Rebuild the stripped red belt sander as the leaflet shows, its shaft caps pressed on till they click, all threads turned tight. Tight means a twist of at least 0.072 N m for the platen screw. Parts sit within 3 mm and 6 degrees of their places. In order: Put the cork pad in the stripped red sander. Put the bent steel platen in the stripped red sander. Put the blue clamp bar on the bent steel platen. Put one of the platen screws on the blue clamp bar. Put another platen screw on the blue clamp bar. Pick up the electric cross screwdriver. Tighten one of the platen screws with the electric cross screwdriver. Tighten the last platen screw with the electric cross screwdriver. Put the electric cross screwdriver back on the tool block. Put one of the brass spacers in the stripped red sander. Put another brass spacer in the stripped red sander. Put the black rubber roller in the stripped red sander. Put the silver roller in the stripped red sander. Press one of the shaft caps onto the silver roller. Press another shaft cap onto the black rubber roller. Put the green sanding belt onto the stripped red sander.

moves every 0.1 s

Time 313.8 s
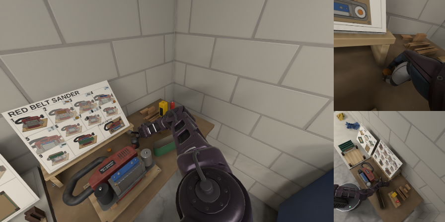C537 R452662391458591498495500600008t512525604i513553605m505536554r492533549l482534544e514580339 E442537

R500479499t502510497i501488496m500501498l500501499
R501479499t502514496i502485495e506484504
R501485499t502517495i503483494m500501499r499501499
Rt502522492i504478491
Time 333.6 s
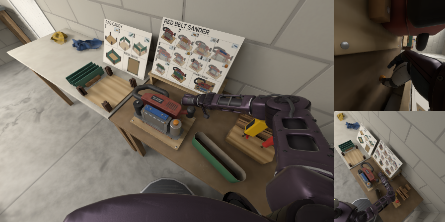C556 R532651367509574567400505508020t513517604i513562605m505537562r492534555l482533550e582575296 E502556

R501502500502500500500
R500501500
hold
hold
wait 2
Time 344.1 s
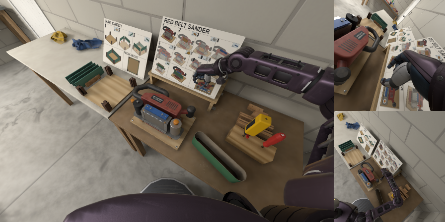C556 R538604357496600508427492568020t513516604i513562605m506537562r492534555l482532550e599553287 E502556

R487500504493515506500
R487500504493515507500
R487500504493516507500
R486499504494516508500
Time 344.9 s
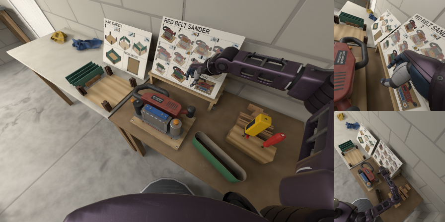C556 R527604361472596496469495595020t513516604i513562605m506537562r492534555l482532550e593554292 E502556

R487500503497516509500
R487500503497515509500
R488500503498516510500
R488500503499516510500
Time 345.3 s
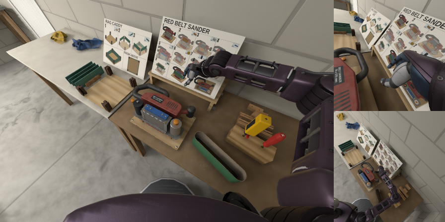C556 R522604362459591500492496600020t513516604i513562605m506537562r492534555l482532550e592556293 E502556

R487500503499516510500
R486501503499516510500e495509503
R486501502500516510500
R487500502501516510500
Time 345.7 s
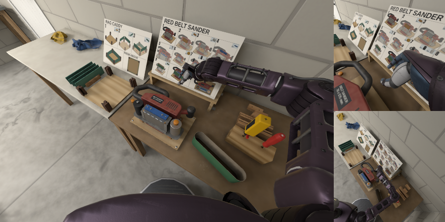C556 R516605364447584510515497599020t513516604i513562605m506537562r492534555l482532550e590561295 E502556

R487501502501516510500
R487501502501516510500
R487501502502516510500
R486500502503516509500
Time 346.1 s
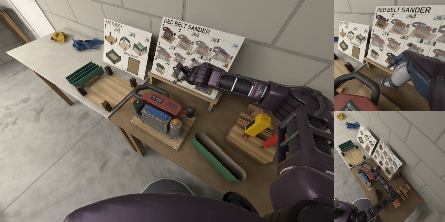C556 R511605366440576525537499593020t513516604i513562605m506537562r492534555l482532550e586569296 E502556

R487500502503516509500
R488501502503514508500
R491501501503510506500
R494500500502506503500e494504502
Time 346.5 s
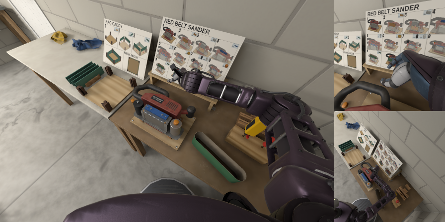C556 R507605367438568538553500585020t513516604i513562605m506537562r492534555l482532550e581576297 E502556

R497499499
hold
hold
B500501499
B499505497
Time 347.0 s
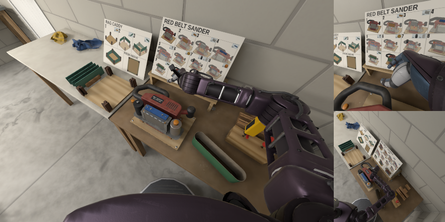C556 R507605367438568539554500584020t513516604i513562605m506537562r492534555l482532550e580576297 E502556

B498510493
B497516488
B496522484
B495528480
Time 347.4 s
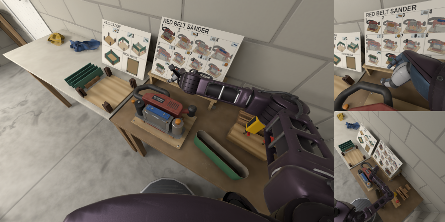C556 R507605367438568539554500584020t513516604i513562605m506537562r492534555l482532550e580575298 E502556

B494533477
B494538473
B493543470
B492548467
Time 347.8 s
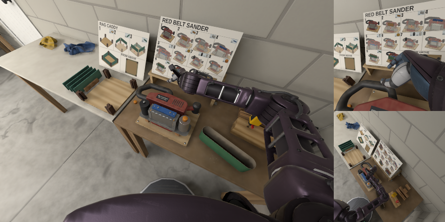C556 R507605367438568539554500584020t513516604i513562605m506537562r492534555l482532550e580575298 E502556

B492551464
B492556460
B491559458
B490564455
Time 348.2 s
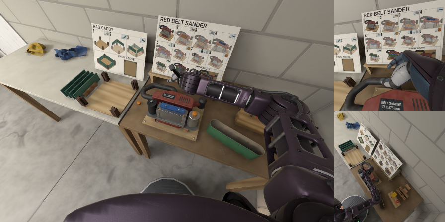C556 R507605367438568539554500584020t513516604i513562605m506537562r492534555l482532550e580575298 E502556

B490566453
B490569452
B490571450
B489572449
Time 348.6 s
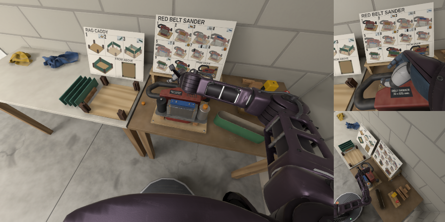C556 R507605368438568539554500584020t513516604i513562605m506537562r492534555l482532550e580576298 E502556

B489575447
B489576446
B489577446
B489576446
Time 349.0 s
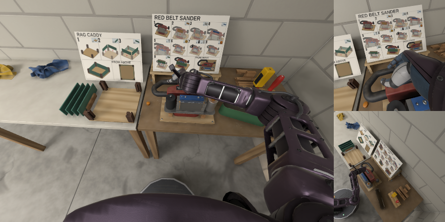C556 R507605368438568539554500584020t513516604i513562605m506537562r492534555l482532550e580576298 E502556

B490576447
B490575447
B489574448
B489572449
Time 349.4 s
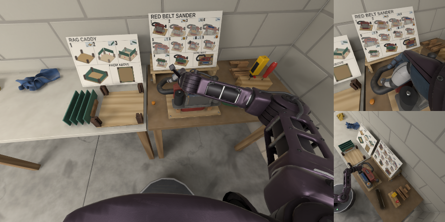C556 R507605367438568539554500584020t513516604i513562605m506537562r492534555l482532550e580575297 E502556

B490570450
B490567453
B490564455
B491561457
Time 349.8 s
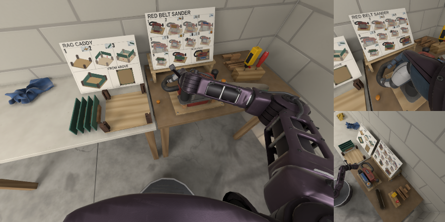C556 R507605368438568539554500584020t513516604i513562605m506537562r492534555l482532550e581575298 E502556

B491558459
B492554462
B492549465
B493545468
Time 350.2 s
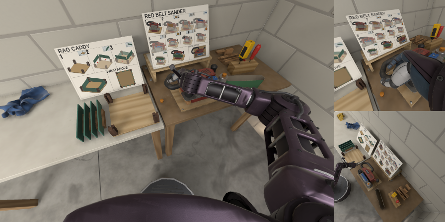C556 R507605368438568539554500584020t513516604i513562605m506537562r492534555l482532550e581576298 E502556

B493540472
B494535475
B495530479
B496525483
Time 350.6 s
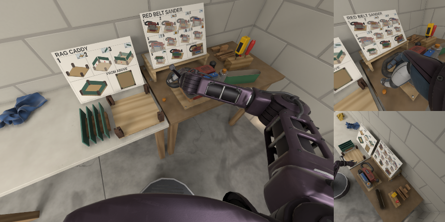C556 R507605368438568539554500584020t513516604i513562605m506537562r492534555l482532550e580575297 E502556

B496519487
B497513490
B499507494
hold
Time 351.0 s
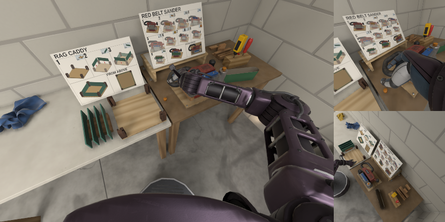C556 R507605368438568539554500584020t513516604i513562605m506537562r492534555l482532550e581576298 E502556

hold
hold
hold
hold
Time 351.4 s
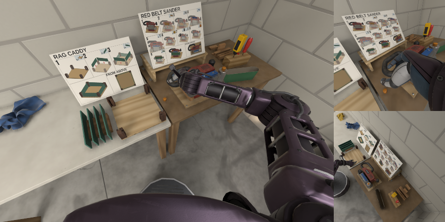C556 R507605367438568539554500584020t513516604i513562605m506537562r492534555l482532550e580575297 E502556

R499515498
R500533497
R500547496e496524492
R500552496e494526491
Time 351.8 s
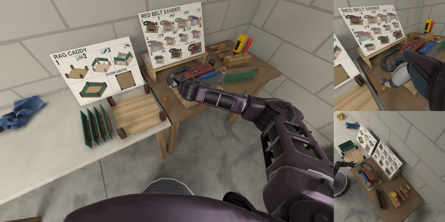C556 R507616367438568539554500584020t513516604i513562605m506537562r492534555l482532550e580582295 E502556

R498555498e490528491
R497554501e486528492
R495549506e482524495
R494542509
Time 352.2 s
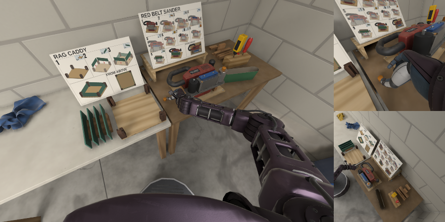C556 R507639368438568539554500584020t513516604i513562605m506537562r492534555l482532550e574593293 E502556

R494531509
R496521506
R497511504
R498506502
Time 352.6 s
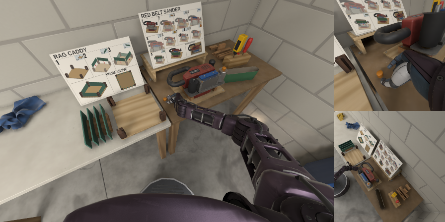C556 R505649371438568539554500584020t513516604i513562605m506537562r492534555l482532550e568598292 E502556

R498502501
R499501500
hold
hold
hold
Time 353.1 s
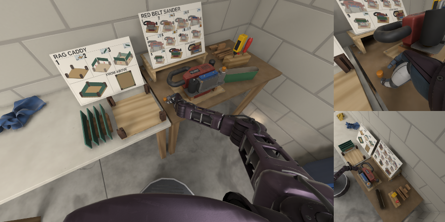C556 R505650371438568539554500584020t513516604i513562605m506537562r492534555l482532550e567598292 E502556

R496505506500500499500
R492510513499500498500
R489512514499500497500
R490512512
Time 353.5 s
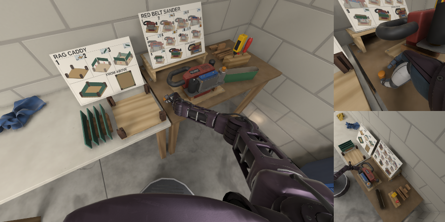C556 R502653375440570538554500584020t513516604i513562605m506537562r492534555l482532550e560599294 E502556

R490511508
R491509505500501500500
R494505502
hold
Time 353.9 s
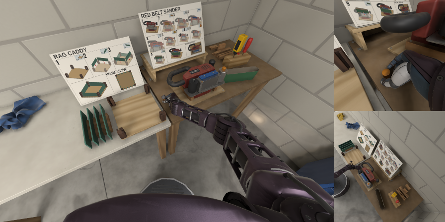C556 R499657378440570539554500584020t513516604i513562605m506537562r492534555l482532550e553600295 E502556

hold
Rt500505500i500494500
Rt500510500
R499500500t500504500i500494500
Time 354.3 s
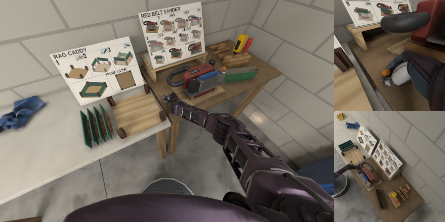C556 R499657378440570539554500584012t513522604i513557606m506537562r492534555l482532550e553600295 E502556

Rt500503500i500495500
Rt500499500i500498499
Rt501515496i502485495m500500499r500500499
Rt503529488i505472487m500500497r500500497l500500498
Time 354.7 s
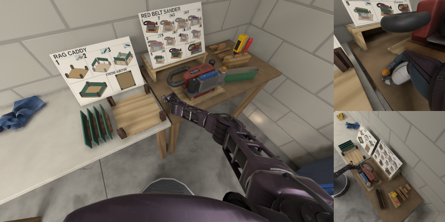C556 R499657378440570539554500584009t513524604i513553605m506537562r492534555l482532550e553600295 E502556

Rt505538480i507465479l501500498
Rt505536481i507466480m500500497
Ri507466479m500500497r500500498l501501498
Ri507466480r500500498
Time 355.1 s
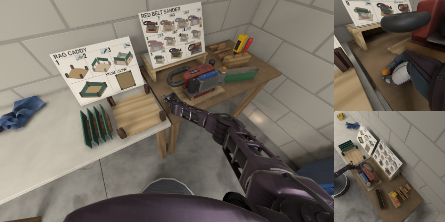C556 R499657378440570539554500584007t513525604i513552605m506537558r492534552l483533547e553600295 E502556

Rt504532484i506469483m500500497r500500498l500500498
Rt503528487i505472486r500500498l500500498
R500498498t503523491i504477490m500500497r500500498
R501492495t502520493i503480492r500500498l500500498e510494502
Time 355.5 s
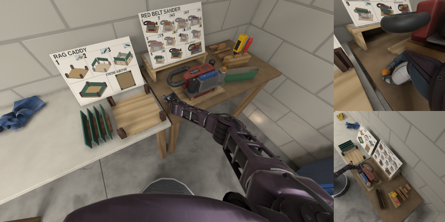C556 R500657378440570539554500584007t513525604i514553605m506537555r492534549l482533545e553600295 E502556

R503485492t502517494i502482493m500500498r500501498l500501499
R505483488t502516495i503484494m500501498l500501499
R506485486t502515495i503485495
R505489488t502519494i503482493r500501499l500501499
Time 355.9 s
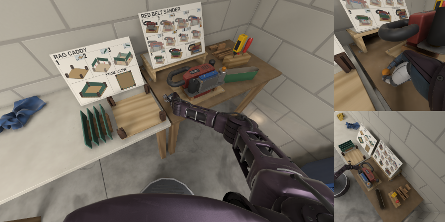C556 R502651374440570539555500584008t513525604i513553605m506538552r492535548l482534543e561598294 E502556

R502493492t503521492i504479492
R500497496t503525490i504476489
R499498498i502475489
Rt507531485i499469483
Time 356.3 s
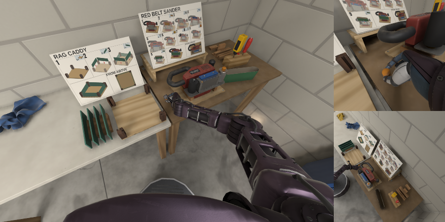C556 R502649372440570539554500584007t510526604i516552605m506538552r492536547l482535543e564597294 E502556

Rt509533483i503468481
Rt509530486i503471484
Rt508526489i504475488r499501500
Rt505522492i503480492
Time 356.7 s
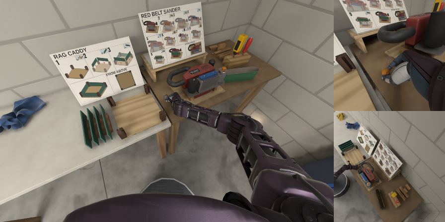C556 R502649372440570539554500584008t516525604i513552605m506538552r492536547l482535543e564597294 E502556

Rt502517494i503485494
R500497499t499512496i502489496
R504485494t498510497i501491497
R509471490t498512497i501487496
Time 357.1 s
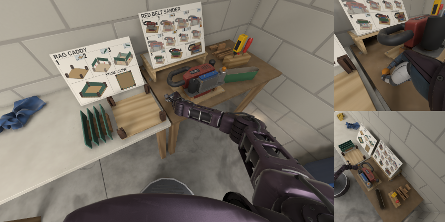C556 R504645371440570539554500584009t515525604i513553605m506538552r491536547l482535543e566597293 E502556

R513459487500500501500t500519493i503480492m500500501e530479500
R515452487t502527489i505474488e532473501
R518449491i505474488
R520450495t502528488i505473487
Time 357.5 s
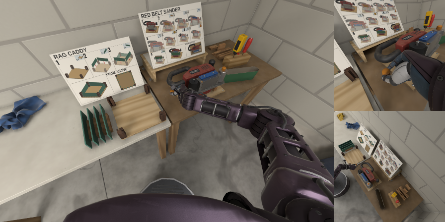C556 R511626367440570539555500584008t514525604i513553605m506538553r491536547l482535543e579587293 E502556

R523450501t502527488
R527454506t502525490i505475489m500500499e524467498
R533464513t502524490i504476489
R540475519t501522491i504477491
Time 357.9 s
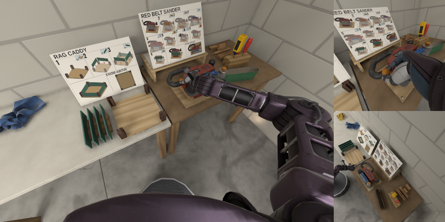C556 R524609370440570539554500584008t514525604i513553605m506538552r491536547l482535543e589575292 E502556

R542487522t501520492i504479492
R540496522t501519493i504481493
R526505514t501516494i502482493
R513510507500500500500t502515495i500483494
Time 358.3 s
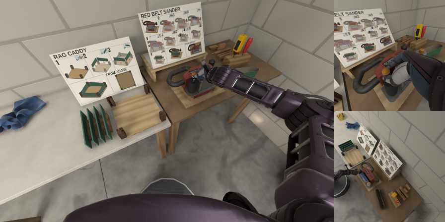C556 R537609378439570538554501584008t512525604i514553605m506538552r491536547l482535543e593571289 E502556

R503510502t503516495i500481493
R500507500i502482494
hold
R499501499t502516495i502485495
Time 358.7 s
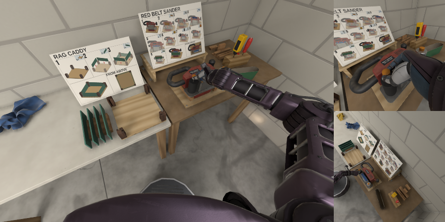C556 R538612378439570538554501584008t514525604i513553605m506538552r491536547l482535543e593572289 E502556

Rt501514496i502487496
Rt501512496i502489496
Rt501511497
Ri502490497
Rt501515496i502485495m500500501
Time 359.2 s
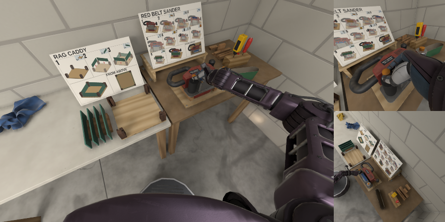C556 R538612378439570538554501584009t514524604i513553605m506538552r491536547l482535543e593573289 E502556

Rt502522492i504478491
Rt502523491i504477490
R499501499501500499500i504477491
R499502499502500498500t502521492i504479491
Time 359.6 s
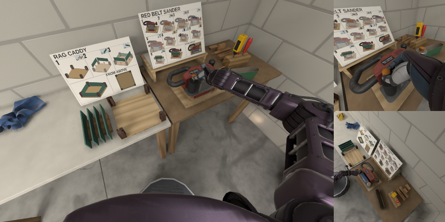C556 R538612378440570539554500584008t514525604i514553605m506538553r491536547l482535543e593573289 E502556

R499503498502500497500i502479492
R500503498502500497500t502518494i500480493e500500500
R500504499t502516495i501482494
R499504499501500499500t502514495i503484494
